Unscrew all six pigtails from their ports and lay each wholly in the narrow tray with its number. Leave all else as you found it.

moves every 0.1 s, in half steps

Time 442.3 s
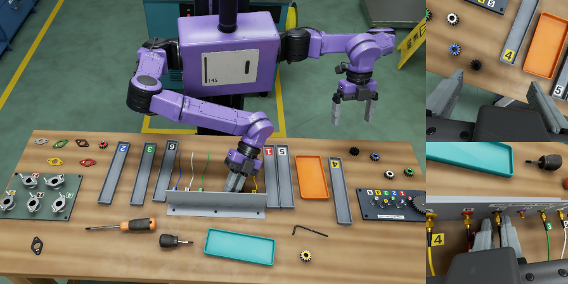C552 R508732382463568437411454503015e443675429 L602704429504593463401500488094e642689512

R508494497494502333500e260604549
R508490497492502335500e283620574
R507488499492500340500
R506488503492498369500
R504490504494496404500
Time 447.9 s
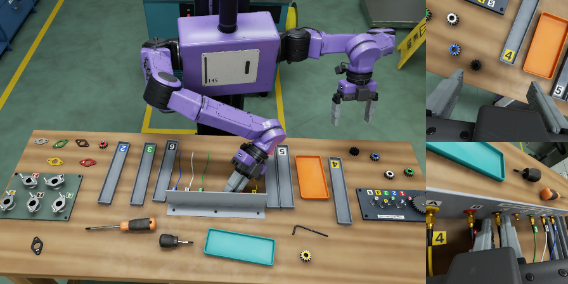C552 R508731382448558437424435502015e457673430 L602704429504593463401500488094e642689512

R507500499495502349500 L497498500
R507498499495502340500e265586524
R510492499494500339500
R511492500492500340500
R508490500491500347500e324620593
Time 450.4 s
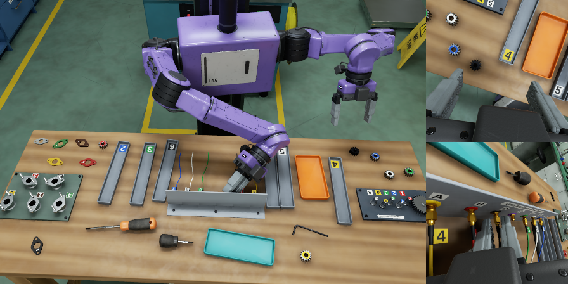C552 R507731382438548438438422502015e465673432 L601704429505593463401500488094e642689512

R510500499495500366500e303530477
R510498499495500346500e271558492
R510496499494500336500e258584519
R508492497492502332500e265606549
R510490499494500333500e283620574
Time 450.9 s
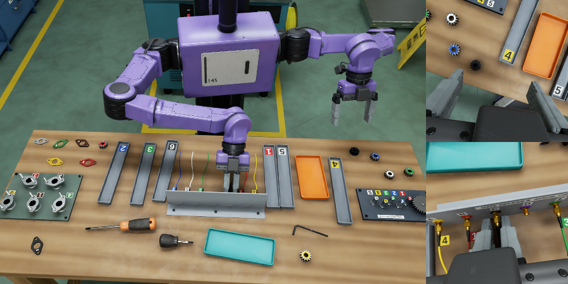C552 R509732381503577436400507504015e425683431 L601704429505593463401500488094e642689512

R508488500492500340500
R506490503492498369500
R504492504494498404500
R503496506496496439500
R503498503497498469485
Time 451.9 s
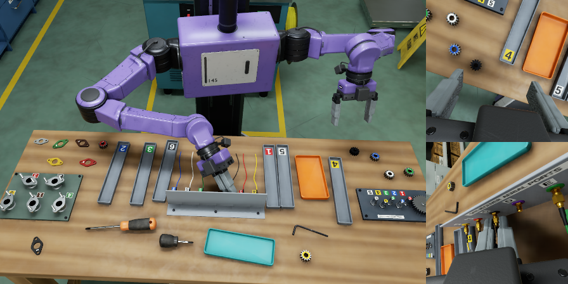C552 R510731382541564434418557504009e406694439 L601704429505593463401500488094e642689512

R489500500506496661500e702382424
R489498500505494665500e726394448
R490496499506494667500e737416476
R490496499505494663500e736442503
R492494497506494653500e718474522
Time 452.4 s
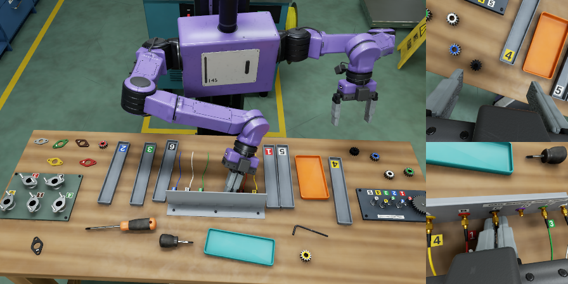C552 R507732382461568438412453505008e448674429 L601704429505593463401500488094e642689512

R494494497505494617500e660496526
R499496496503494574510
R503498497501496518507
R507500499500496472500
R510504499498498422500e391506476 L500500500
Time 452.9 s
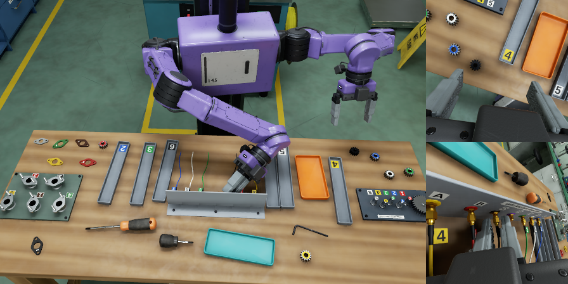C552 R506731382436545438441419502015e466673432 L601704429505593463401500488094e642689512

R511502500497498381500e332518474
R510502499495500354500e286542483
R510498499495500340500e265568504
R510496499494500336500e263592532
R508492497492500335500e270612562 L499500499
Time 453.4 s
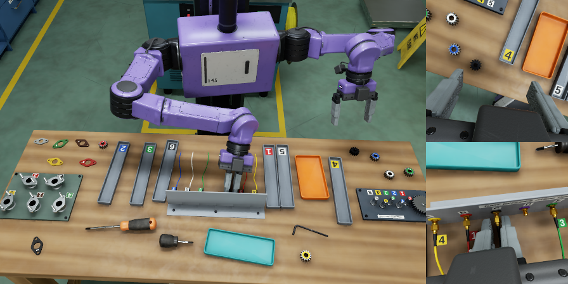C552 R508732382485576437401483503015e430681430 L601704429505593463401500488094e642689512

R508490500492500337500e298620584 Le499498499
R506488500492500349500e335618595
R506490503494498384500 L500500500
R504492504495496422500
R504496504497496458500
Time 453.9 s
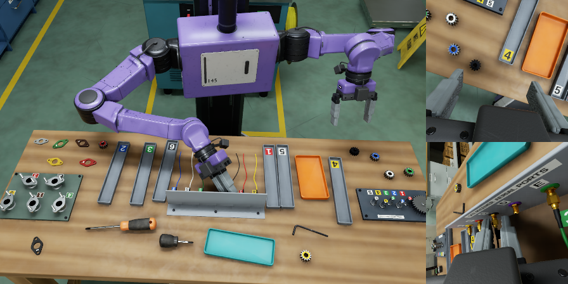C552 R510731381554552434433574503015e401700444 L601703429505593463401500488094e642689512

hold
hold
hold
hold
hold
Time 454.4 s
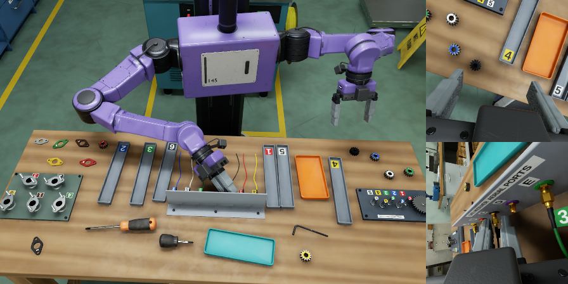C552 R510731382559546434440580502015e399702446 L601704429505593463401500488094e642689512

R497500500502500521485
R494500500502500547500
R492502500503502588500
R489502500503500622500e617406422
R489502500505498646500e662388416
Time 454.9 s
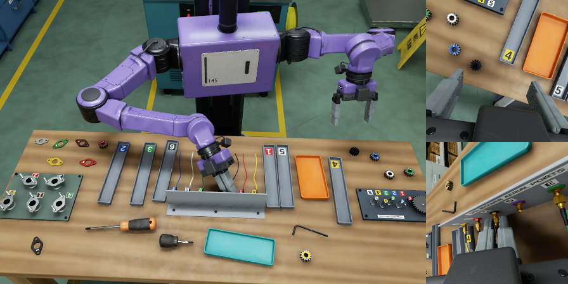C552 R510731382539565435416554504009e407694439 L601704429505593463401500487094e642689512

R489500500506496658500e699388427
R489498500505496663500e723396451
R490496499504494664500e736418478
R490494499505494660500e732442505
R493492499505494648500e714472523
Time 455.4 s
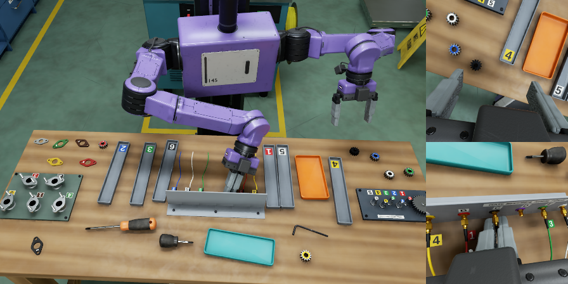C552 R507732382460568438412452504008e448675429 L601704429505593463401500488094e642689512

R496492499505494615500e660494526
R500494497503494574510e603498524
R503496497502496527507
R507500499500496486500 L500500500
R507504499498498439500e416496482
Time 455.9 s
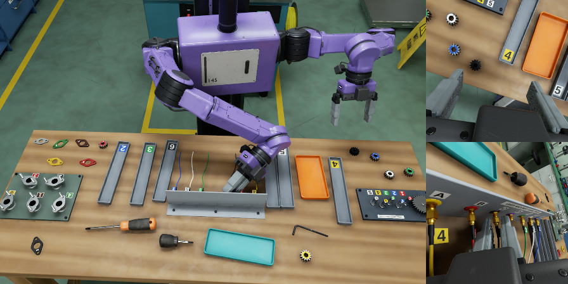C552 R506731382434543438444417502014e468672433 L601704429505593463401500488094e642689512

R510504499495498397500
R513500499495500363500e299522478
R511498500494500344500e271554492
R510496499495500335500e254582518
R508494497494500333500e258606548
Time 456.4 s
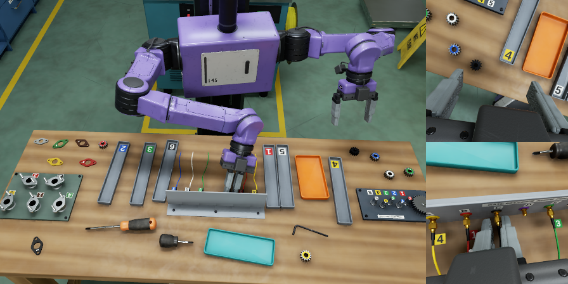C552 R509732382486576437401485503015e434678430 L601704429505593463401500488094e642689512

R508490497494500333500e280622574 L499500499
R508488500492500340500e314624591 Le500498497
R506488503494500370500e365604585
R504492504494498404500
R503494506496498439500
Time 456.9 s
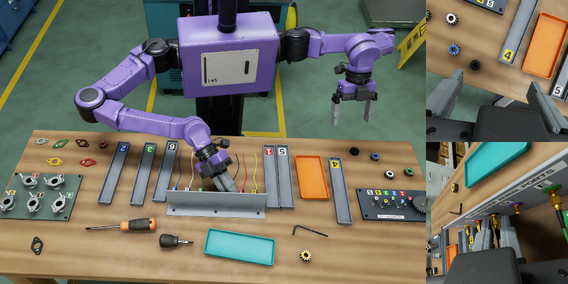C552 R510731381552554434431572503015e401698443 L601703429505593463401500488094e642689512

R503498503497498469485
R500500503500498503500
R496502501502498538500
R493504501505500583500
R490504501503500622500e616398423
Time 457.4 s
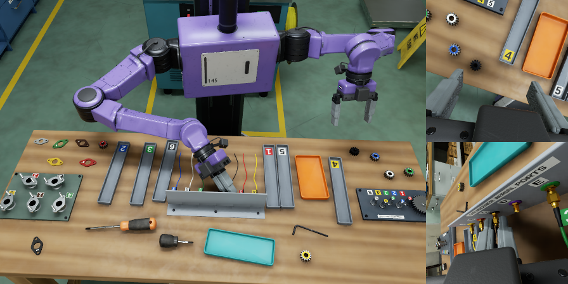C552 R510731382551555434428570503008e402697442 L601704429505593463401500488094e642689512

R489502500505498648500e667384414
R489500500506496661500e702384427
R489498500506494667500e727396450
R490498499506494667500e742418478
R490496499505494663500e738446505
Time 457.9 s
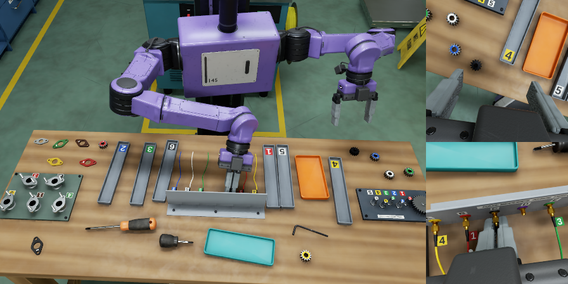C552 R508731382485576437401484505008e439675429 L601704429505593463401500487094e642689512

R493496499506494650500e716478523
R494496497506496616500
R497496497505496575510
R500498497502496527507
R506502497500496486500e479502493 L500500500
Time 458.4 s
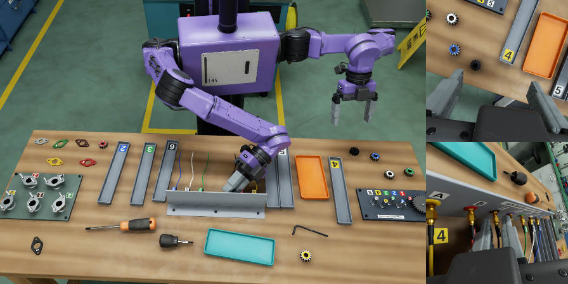C552 R506730382433542438446416502015e469672434 L601704429505593463401500488094e642689511

R507504499498498439500
R510504499497498398500e353508472
R511500500495500363500e300526477
R511498500494500344500e269558491
R510496499495500335500e254584518 L497498500
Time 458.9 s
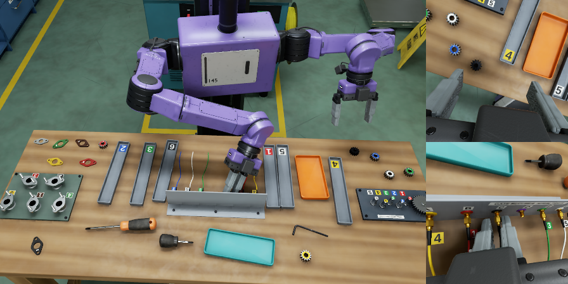C552 R508732382470572437407464503015e443675429 L602704429504593463401500488094e642689512

R508494497494500333500e261604548
R508492497492500335500e280620574 L499500499
R508490500492500343500e315624593
R506490503494500370500
R504492504495498402500 L500500500
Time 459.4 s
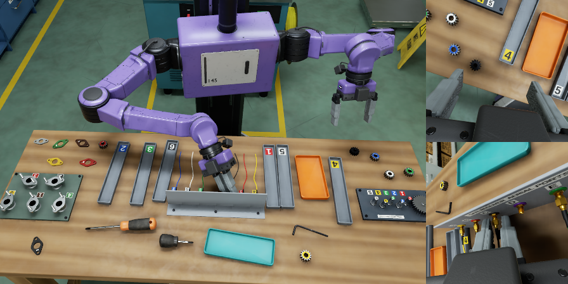C552 R510732381545560434422563504015e405696440 L601704429505593463401500488094e642689512

R504494504497498438500
R503498503498498467485
R500500503500498503500
R496502501500498537500
R494502500502500581500
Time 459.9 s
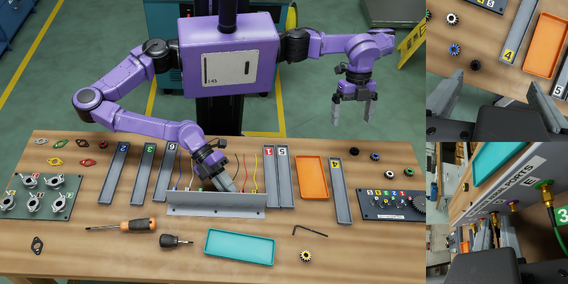C552 R510731382557549434436577502015e399700445 L601704429505593463401500488094e642689512

R493502501503500619500e613400423
R492502503505500646500
R489502503508500660500e698382423
R489500503506498664500e723392445
R490498501506496664500e736414472
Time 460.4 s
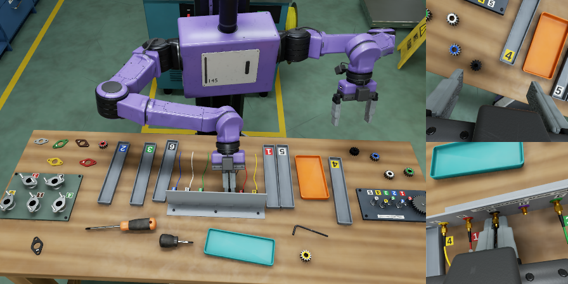C552 R508732382497577436400499505008e428680431 L602704429505593463401500487094e642689512

R490496501506496658500e735438499
R493494501506496647500e714470517
R496494501505496612500
R497496500505496575500
R500498500503496540500
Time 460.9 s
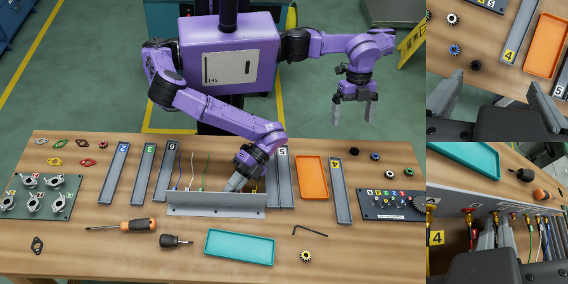C552 R506731382437548438438422503008e465672432 L601704429505593463401500488094e642689512

hold
R503500500
L501500501
hold
hold
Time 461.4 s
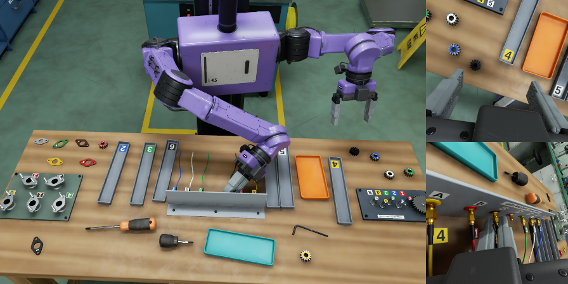C552 R506731382434543438444417502008e468672433 L601704429505593463401500488094e642689512

R506502500500498486510
R506502500498498467507e458500489
R507504499497500432500e405502479
R510502499495500397500e351512477
R508500500497502367500e305532481 L499498499
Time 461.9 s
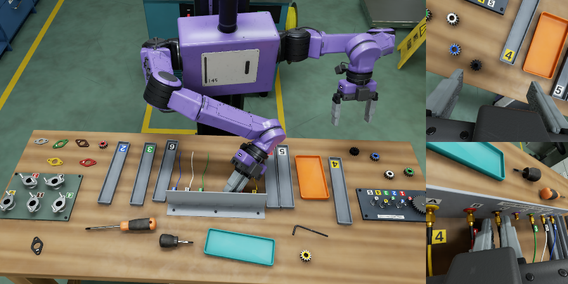C552 R508731382448558437424435502015e457672431 L602704429505593463401500488094e642689512

R507500499495500349500
R507496499494500342500e263584524
R508494497494500339500
R511492500492500340500e292622573
R508490500492500346500e325622591
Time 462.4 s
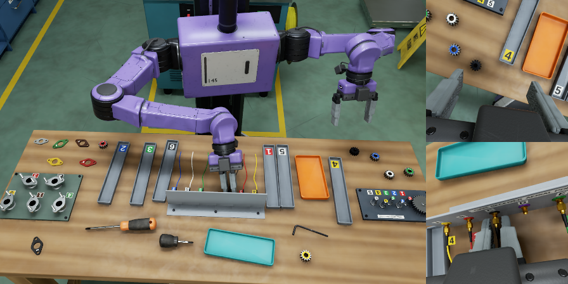C552 R509732381513576436402520504015e416687434 L601704429505593463401500488094e642689512

R506490503494500373500e372602584
R504492504495498405500e417578567
R503496506497496441500
R503498503498498470486
R499500501500498506500
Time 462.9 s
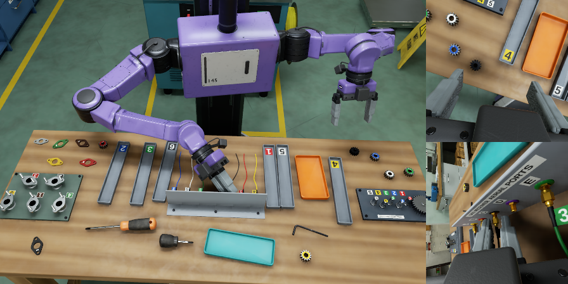C552 R510731382559546434440580502009e399701446 L601703429505593463401500488094e642689512

R496502501500500540500
R494504500502500583500
R492504500505500620500e617400422
R489504500506498647500
R489502500506496661500e703386426
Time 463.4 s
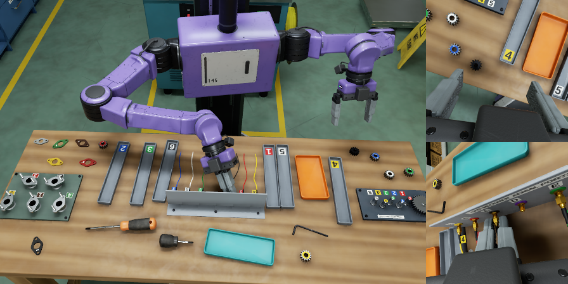C552 R509731382526571435408539505009e413688435 L601704429505593463401500487094e642689512

R489500500506494667500e727396450
R490498499506494667500e740420476
R490496499506494661500e736446503
R493494499505494651500e719474523
R496494499505494617500
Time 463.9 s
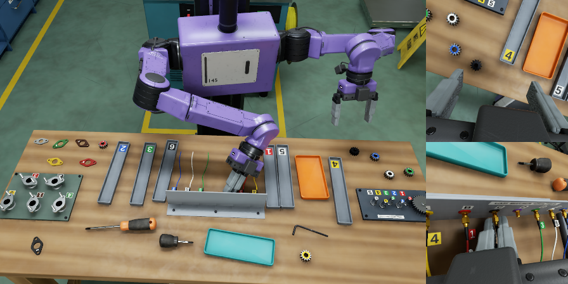C552 R507731382448559438423436504008e457672431 L602704429505593463401500488094e642689512

R497496497505496575510
R503498497502496527507
R506500497500496486500e479504493
R507504499498498439500 L500500500
R510504499497498398500e353510472
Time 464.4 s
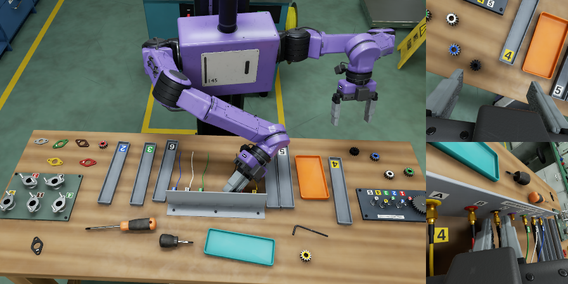C552 R507731382438548438438422502015e465672432 L601704429505593463401500488094e642689512

R510500499495500363500e300526477
R511498500494500344500e268554492
R510496499495500335500e257584518
R510494499494500333500e261610548
R508490497494500333500e283622574
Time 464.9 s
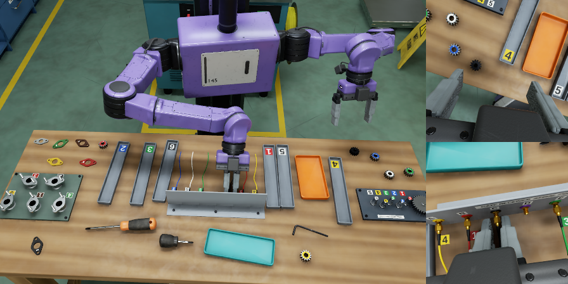C552 R509732382503577436400507503015e425682431 L601704429505593463401500488094e642689512

R507488501492500340500e315622596
R506488503492500369500e366602587
R504492504494498404500e411578570
R504496504496498439500 L500502500
R503498503497498469485
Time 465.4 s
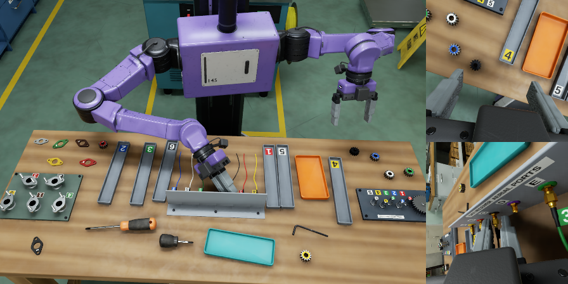C552 R510731382557549434437577503015e400701445 L601704429505593463401500488094e642689512

R500500503500498503500
R496500501502498538500
R494502500503500585500
R492504500505500623500e616400420
R492504503508500651500
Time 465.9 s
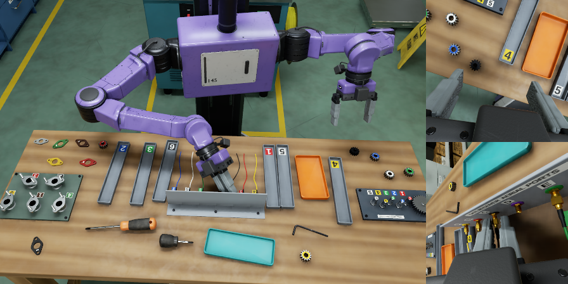C552 R510731381542562434418558503009e406694439 L601704429505593463401500488094e642689512

R487502501506500664500e705378424
R489500500506496664500e723394448
R489496500505496657500e725420475
R492496500505496634500e695448496
R496496499503496605500
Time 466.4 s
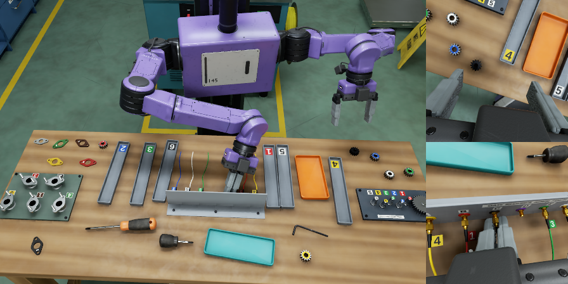C552 R507732382464569438410457504008e446674429 L602704429505593463401500487094e642689512

R497496497503496571500
R499498499502496541512
R500500497502496521500
R501500499
hold
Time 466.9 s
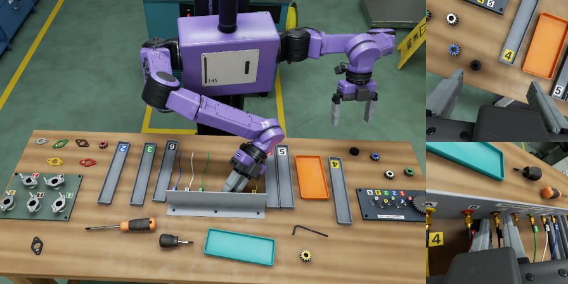C552 R507731382445556438428431502020e459672431 L601704429505593463401500488094e642689512

R501500501
hold
R501500504 L501500501
R500500514
R499500524e500490503 L500500500
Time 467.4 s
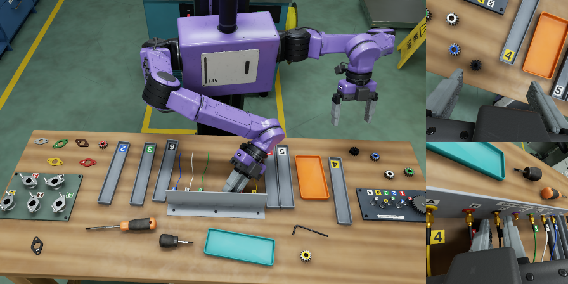C552 R507731382445555437428431502020e460672431 L601704429505593463401500488094e642689512

R499500527e500492503
R499500521
hold
R499500504500502500480
hold
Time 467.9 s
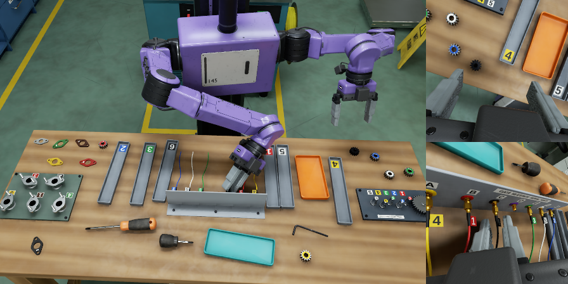C552 R507731386445555437428431502006e460671432 L601704429505593463401500488094e642689512

R500500500
R500502500500500500500
R501500501
R501500504
R501500507
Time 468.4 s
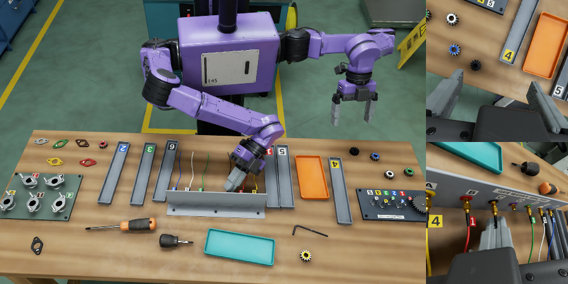C552 R507731386445555437428431503003e460670432 L601704429505593463401500488094e642689512

hold
hold
hold
R501500510501500504500
R501500510501500507500
R501500510501500513500
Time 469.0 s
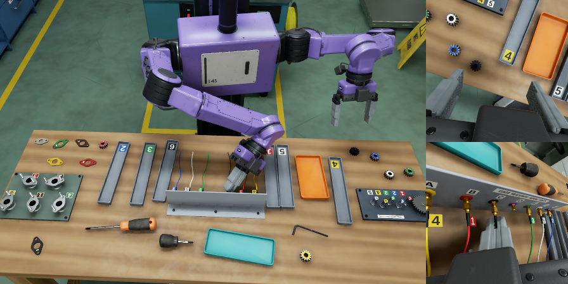C552 R507731386444553437430429503003e460670432 L601704429505593463401500488094e642689512

R501498510501500516500
hold
hold
hold
hold
R503500506
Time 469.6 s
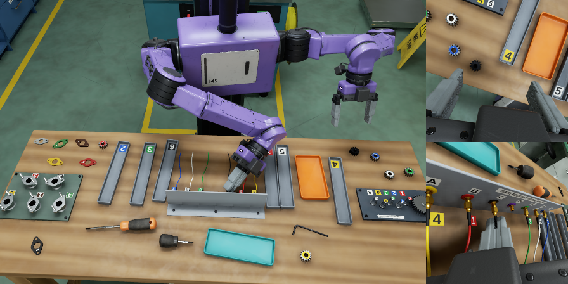C552 R507731386441550437434425502003e463670433 L601704429505593463401500488094e642689512

R501500501503500500512
hold
hold
R499500496
hold
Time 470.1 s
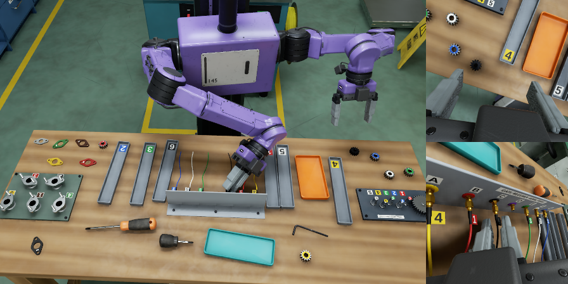C552 R507731386441551437434425501015e464670433 L601704429505593463401500488094e642689512

R500500497499502493500e489508494
R500500497499502482500
R503500492498500462500
R503502486498500439500e408518482
R504502482497500410500e364532481
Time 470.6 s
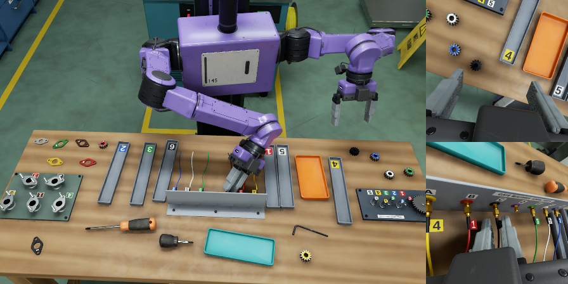C552 R507731384452562437420440502015e457671431 L601704429505593463401500488094e642689512

R506502480495500388500e332550488
R507500484495500377500e318564502
R507498487495500377500e320574519
R507496493495500397500e352568527
R506496497497500421500
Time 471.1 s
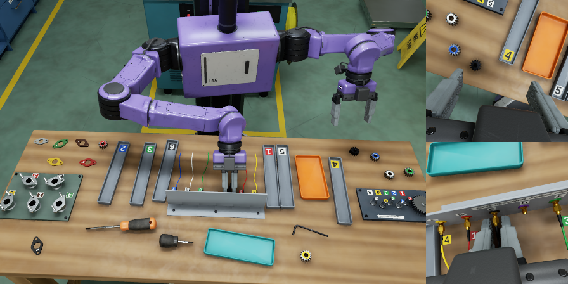C552 R509732382506576436401510504015e425682431 L601704429505593463401500488094e642689512

R506498500497498449500
R503500500498498473485
R500500500499498504500
R497500500500500534500
R494500500502500572500e600450473
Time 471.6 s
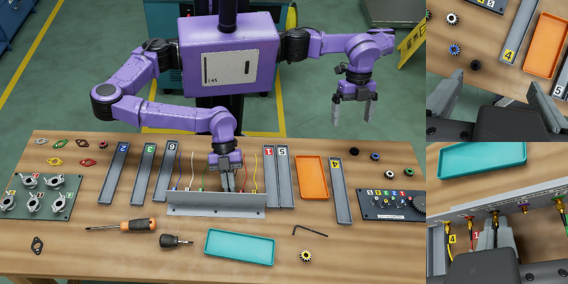C552 R509732382511576435401517503008e419685433 L601704429505593463401500488094e642689512

R493498499505500603500
R490498499505500623500e680436478
R492498497503498627500e688448492
R494496497503496607500e657470504
R496498496503496582500
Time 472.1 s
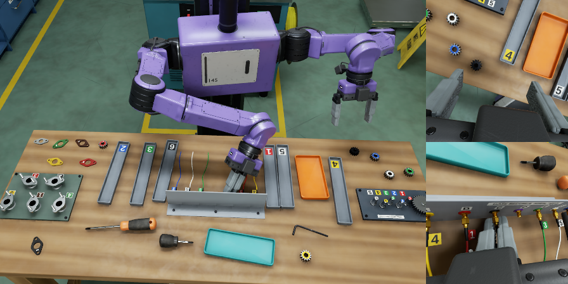C552 R507731382458566438414450504008e450674429 L602704429505593463401500488094e642689512

R497498497503496554500
R500498497502496530512
R500500497501498516500
R501500499
L499498501
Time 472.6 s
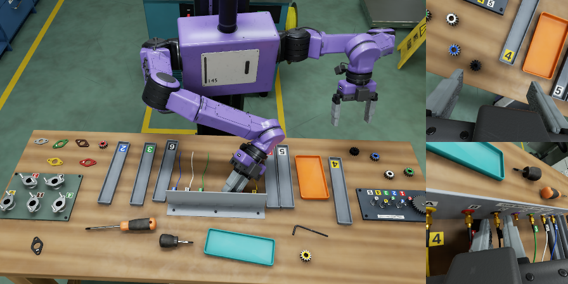C552 R507731382445555438428430502020e460673431 L601704429505593463401500488094e642689512

hold
R501500501
R500500503
R500500514
R499500524
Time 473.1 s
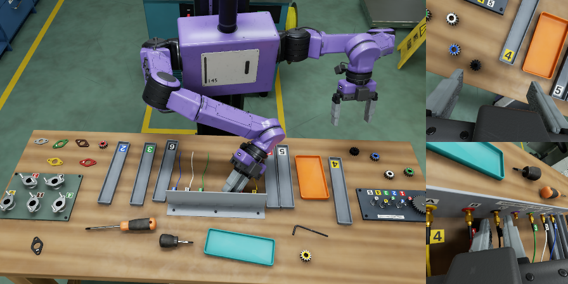C552 R507731383445555438428430502020e460672431 L601704429505593463401500488094e642689512

R500500525
R499500521e499494501
R500500511
R500500506500500500480
hold
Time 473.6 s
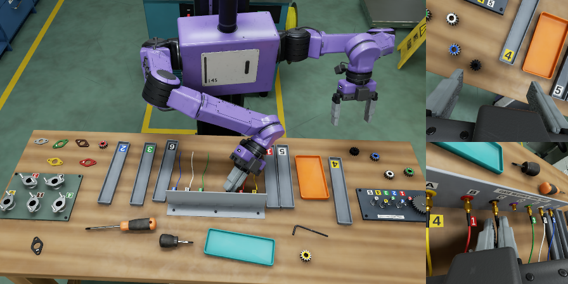C552 R507731386445555437428430502004e460671431 L601704429505593463401500488094e642689512

hold
hold
hold
R501500504
R501500507
hold
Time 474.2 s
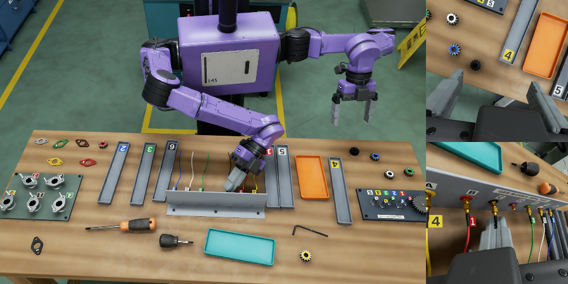C552 R507731386445555437428430503003e460671432 L601704429505593463401500488094e642689512

hold
hold
R501500510501500504500
R501500510501500507500
R501500510501500513500
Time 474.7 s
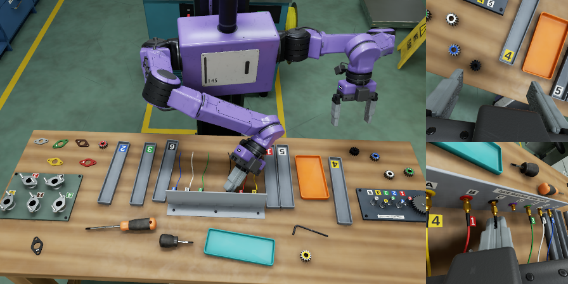C552 R507731386444554437429429503003e460670432 L601704429505593463401500488094e642689512

R501500510503500514500
R501500510503500511500
hold
hold
R501500510501500501500
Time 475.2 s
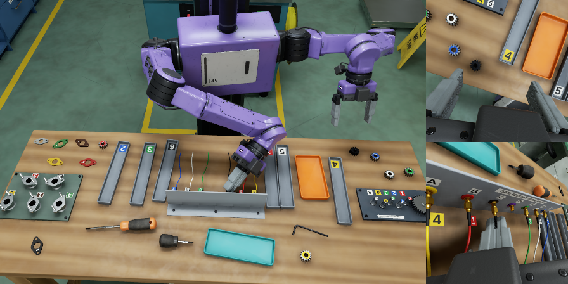C552 R507731386441550437434425502003e463670432 L601704429505593463401500488094e642689512

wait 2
R503500506
R501500501501500499512
hold
R500500500
hold
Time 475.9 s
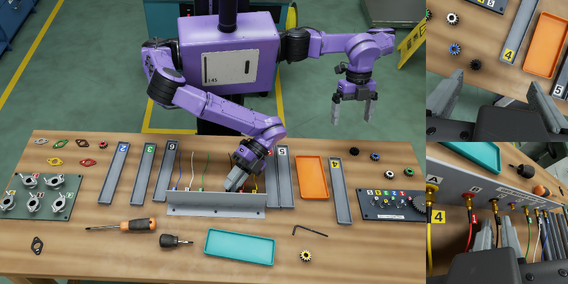C552 R507731386441550437434425502015e463670433 L601704430505593463401500488094e642689512

hold
R500502497500502494500
R501500496500500483500e475508492 L500500500
R503500492498500462500
R503502486497500438500e407522481
